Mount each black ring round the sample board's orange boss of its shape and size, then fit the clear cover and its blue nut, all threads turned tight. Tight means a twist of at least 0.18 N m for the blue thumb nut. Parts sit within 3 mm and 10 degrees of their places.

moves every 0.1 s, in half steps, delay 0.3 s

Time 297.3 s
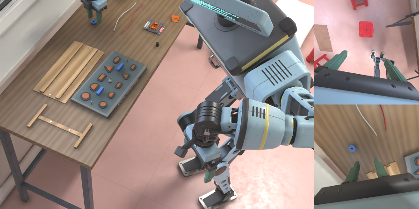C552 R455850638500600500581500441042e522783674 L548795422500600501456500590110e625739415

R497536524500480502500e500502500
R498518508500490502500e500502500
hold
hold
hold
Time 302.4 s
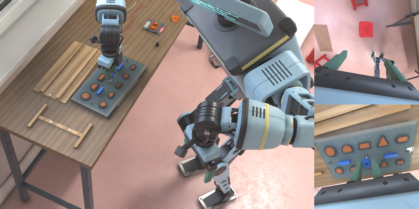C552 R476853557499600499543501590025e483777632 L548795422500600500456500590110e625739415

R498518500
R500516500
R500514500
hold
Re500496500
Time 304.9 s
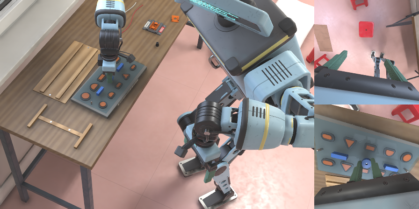C552 R476858557499600500479500402025e483783632 L548795422500600500456500590110e625739415

R500502500500606500500e500504498
R500502500500598500500
R500502500500562500500
hold
hold
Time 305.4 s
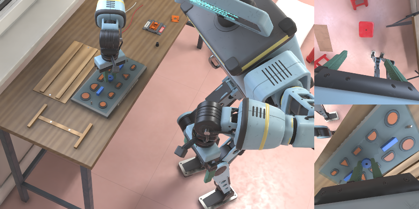C552 R476858557499600500407499463025e483783632 L548795422500600500456500590110e625739415

R500502500500500500500
R500502500500500500510
R500502500500500500509
hold
hold
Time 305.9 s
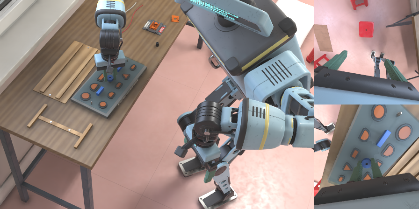C552 R476858557499600500404499472035e483784632 L548795422500600500456500590110e625739415

R500500500500492500500
R500500500500454500500
R498500500500414500500e500496500
R500500500500394500500
R500500500500392500500e498490494
R500500500500392500500
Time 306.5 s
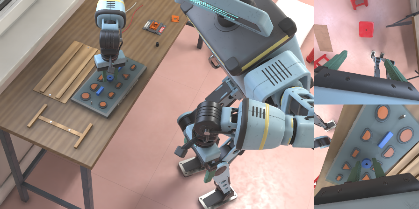C552 R476858557499600500413499450034e483784632 L548795422500600500456500590110e625739415

R500498500500392500500
R500498500500392500500
R500500500500392500500e500494500
R500502500500392500500
R500500500500392500500e498490494
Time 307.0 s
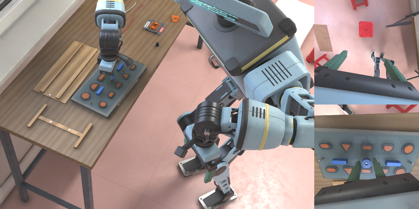C552 R476858558499600500497500400034e483782631 L548795422500600501456500590110e625739415

R500500500500392500500
R500498500500392500500
R500500500500392500500e500494498
R500502500500392500500
R498500500500392500500
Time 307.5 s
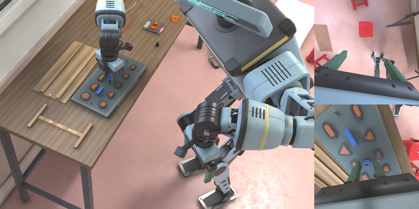C552 R476858557499600500584501446034e482781631 L548795422500600501456500590110e625739415

R500502500500392500500e500496500
R500500500500392500500
R500500500500392500500
R500500500500392500500e500496500
R500500500500392500500
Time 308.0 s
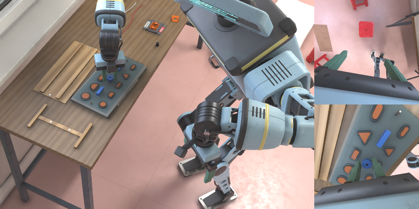C552 R476858558499600500594501534034e482780631 L548795422500600500456500590110e625739415

R500500500500392500500e500492498
R500500500502392500500
R500500500500392500500
R500500500500392500500e500494500
R500498500500392500500
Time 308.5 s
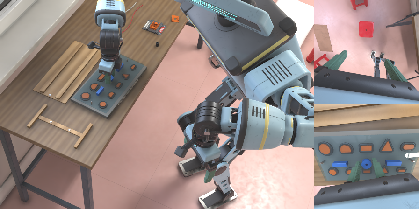C552 R476858558499600500520501598034e482779630 L548795422500600500456500590110e625738415

R500498500500390500500
R500502500502392500500e498496494
R500502500500400500500
R500500500500438500500
R500498500500478500500
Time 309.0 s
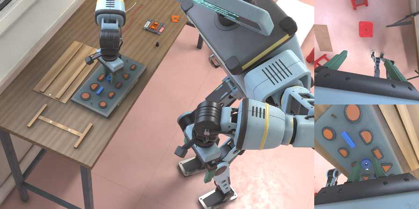C552 R476858558499600500420499560034e482777630 L548795422500600500456500590110e625738415

hold
R500500500500500500480
hold
hold
hold
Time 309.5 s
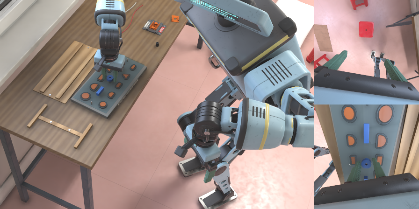C552 R476858557499600500403499525034e482777630 L548795422500600500456500590110e625739415

R498500500500508500500
R498500500500546500500
R498500500500586500500e500498500
R498500500500606500500
R498500500500610500500
